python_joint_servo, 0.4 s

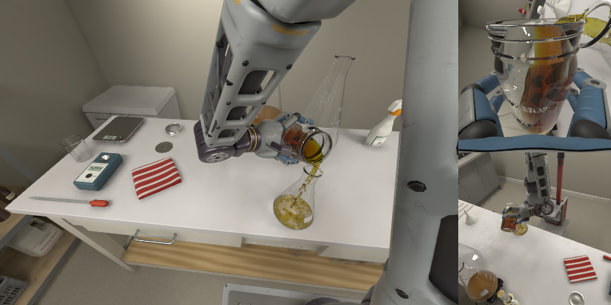R joints -42 19 133 -71 83 -45, 653 45 240, 46 -85 -26, -39 7 -92, 78, tips 18 -46 146, 18 48 147, -18 50 146, -18 -47 146. Torso joints 471. Camera 264 198 528, 73 7 -68, 10 -100 0
arm.servo_j([-0.734, 0.326, 2.329, -1.239, 1.446, -0.789])
arm.gripper.move(0.078)
arm.move_thumb(0.018, -0.046, 0.146)
arm.move_index(0.018, 0.048, 0.147)
arm.move_middle(-0.018, 0.050, 0.146)
arm.move_ring(-0.018, -0.047, 0.146)
torso.move(0.471)

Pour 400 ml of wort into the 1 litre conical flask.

arm.servo_j([-0.734, 0.321, 2.330, -1.243, 1.448, -0.776])
arm.gripper.move(0.063)
arm.move_thumb(0.018, -0.003, 0.134)
arm.move_index(0.018, -0.016, 0.121)
arm.move_middle(-0.018, -0.015, 0.121)
arm.move_ring(-0.018, 0.015, 0.122)
